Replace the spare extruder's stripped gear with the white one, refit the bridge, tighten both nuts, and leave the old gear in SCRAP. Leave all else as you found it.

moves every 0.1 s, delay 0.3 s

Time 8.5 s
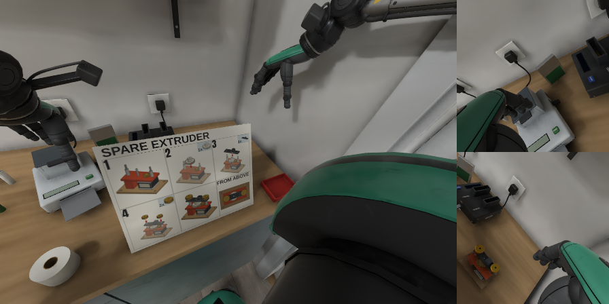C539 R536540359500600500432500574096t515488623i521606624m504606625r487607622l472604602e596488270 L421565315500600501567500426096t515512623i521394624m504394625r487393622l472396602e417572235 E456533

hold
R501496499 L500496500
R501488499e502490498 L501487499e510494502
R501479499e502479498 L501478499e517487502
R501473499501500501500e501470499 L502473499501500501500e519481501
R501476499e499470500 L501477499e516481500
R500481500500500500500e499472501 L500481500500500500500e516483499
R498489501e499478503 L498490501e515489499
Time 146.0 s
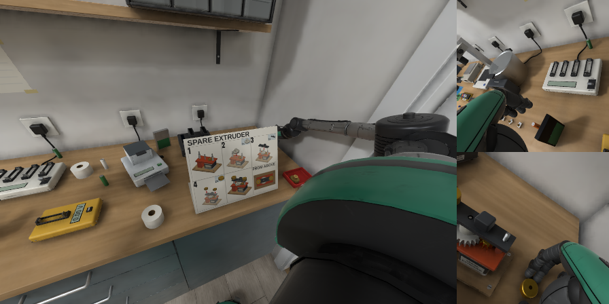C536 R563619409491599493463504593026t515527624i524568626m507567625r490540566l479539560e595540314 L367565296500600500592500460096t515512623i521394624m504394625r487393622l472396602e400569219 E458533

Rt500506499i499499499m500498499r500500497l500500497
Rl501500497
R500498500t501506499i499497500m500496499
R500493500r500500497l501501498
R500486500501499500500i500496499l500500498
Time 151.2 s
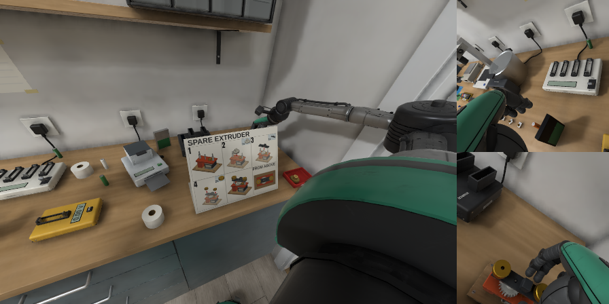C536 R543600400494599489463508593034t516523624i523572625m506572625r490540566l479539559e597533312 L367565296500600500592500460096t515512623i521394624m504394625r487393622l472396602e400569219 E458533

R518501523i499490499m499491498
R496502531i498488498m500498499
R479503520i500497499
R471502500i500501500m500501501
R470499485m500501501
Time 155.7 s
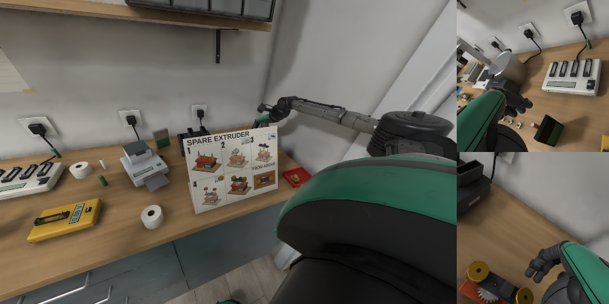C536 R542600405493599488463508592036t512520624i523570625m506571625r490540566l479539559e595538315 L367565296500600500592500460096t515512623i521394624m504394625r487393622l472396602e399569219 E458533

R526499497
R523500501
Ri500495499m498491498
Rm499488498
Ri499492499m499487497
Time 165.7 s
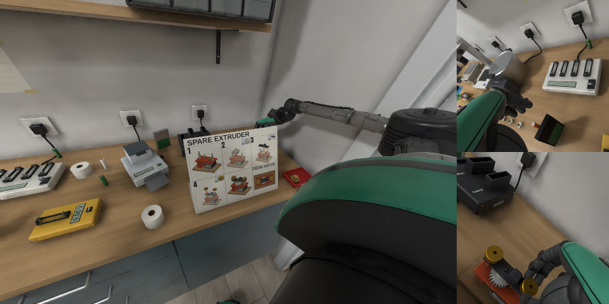C536 R547601403493599491443503582016t516533623i523565625m505564624r490540564l479539557e597537313 L367565296500600500592500460096t515512623i521394624m504394625r487393622l472396602e399569219 E458533

R500499500500532500500t506544472i497475490m501479490r500500497l500500498
R499499499499537500500t506542476i496478492m498480490l500500498
R500499499500539500500t508536482i497483494m499482492r500501497l500500498
R500499501500538501500t510530486i497484494m504487494l500501498
R501499501500529501500t511526489i497485495m504488495
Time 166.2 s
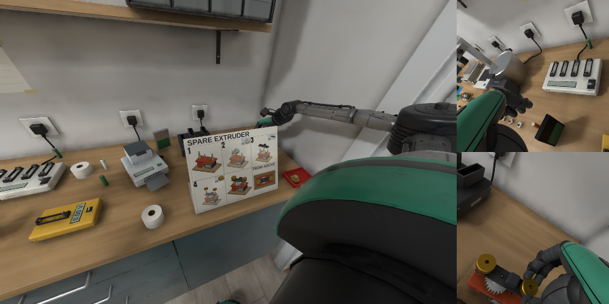C536 R547601403491599494478504597013t511535623i525564625m502562624r490540559l479540554e598533311 L367565296500600500592500460096t515512623i521394624m504394625r487393622l472396602e400569220 E458533

R500499501500516500500t511523490i496488495m501489495r499501499l500501499
Rt511521492i496489496m500490496l500501499
Rt512520493i497490497m500492497r500501499
Rt512523491i497488496m500490496r500502499
R500499500t506512496i499494498m500495498r500501500
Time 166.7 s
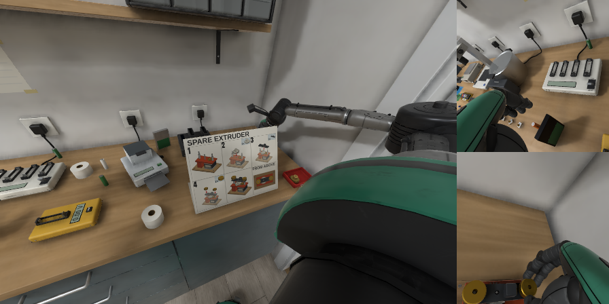C536 R547601403489599499517503598015t510534623i525564625m506563624r490541557l478541552e597533312 L367565296500600500592500460096t515512623i521394624m504394625r487393622l472396602e399569219 E458533

R499498500t499500500i501500500m499500500r500499501
Rt499499500i500501500m499501500
R499498500t500499500i500502500m500502500r500499500
R500497499t501499500i500502500m500502500
Rt501498500i500503500m500503500
R500495500t503489500i500508500m500509500r500500503l500500502
R500491500t504486500i499511500m500511500r500499504l500499504
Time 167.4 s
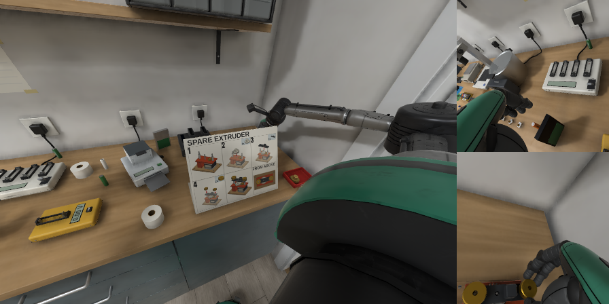C536 R547601403489599499518503598019t508531623i525566625m505565625r490541557l478542551e597533312 L367565296500600500592500460096t515512623i521394624m504394625r487393622l472396602e399569219 E458533

R500485500500498500500t505489501i499508500m501508500r500499507l501498506
R501480499500493500500i499503500
R502473499500487500500r500500504l500500503
R503464498500482500500l500500502e506491491
R507457495500477500500r500500502e508490488
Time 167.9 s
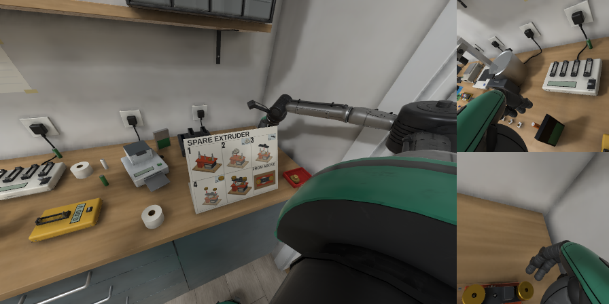C536 R547597404489599499517503599043t513519623i524577625m506576625r490540561l478541555e598532311 L367565296500600500592500460096t515512623i521394624m504394625r487393622l472396602e400569219 E458533

R514455491500473500500l501499502
R519458487500473500500
R520466486500476500500
R517475487500482500500
R513484491500487500500
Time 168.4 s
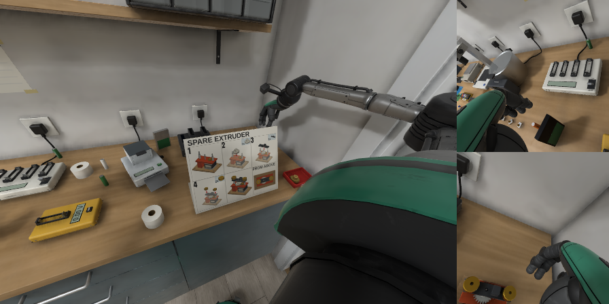C536 R551577401490599495478503598044t514517624i524577625m507577625r490540566l479539559e602526304 L367565296500600500592500460096t515512623i521394624m504394625r487393622l472396602e400569219 E458533

R508490495500492500500
hold
R500499499
hold
hold
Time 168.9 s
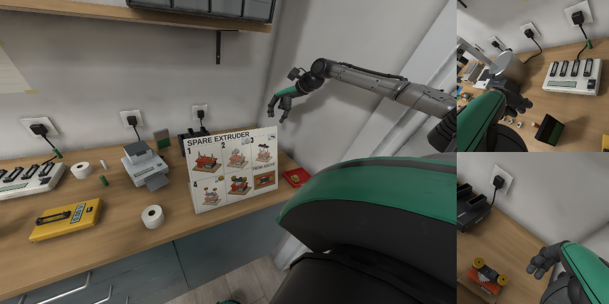C536 R557567396492599493455503589044t514517624i524577625m507577625r490540566l479539560e604525301 L367565296500600500592500460096t515512623i521394624m504394625r487393622l472396602e399569219 E458533

hold
hold
hold
hold
hold
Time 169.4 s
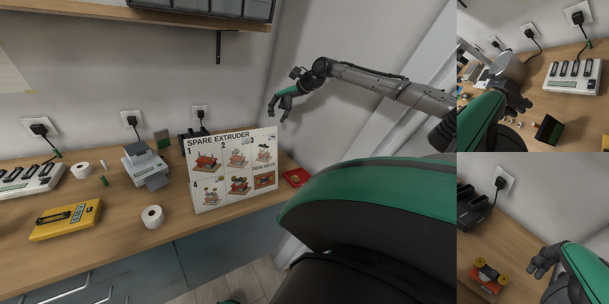C536 R557567396492599493455503589044t514517624i524577625m507577625r490540566l479539560e604525301 L367565296500600500592500460096t515512623i521394624m504394625r487393622l472396602e400569219 E458533

hold
hold
hold
hold
hold
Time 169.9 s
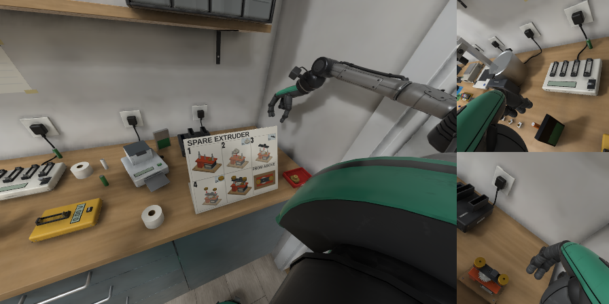C536 R557567396492599493455503589044t514517624i524577625m507577625r490540566l479539560e604525301 L367565296500600500592500460096t515512623i521394624m504394625r487393622l472396602e400569219 E458533

done
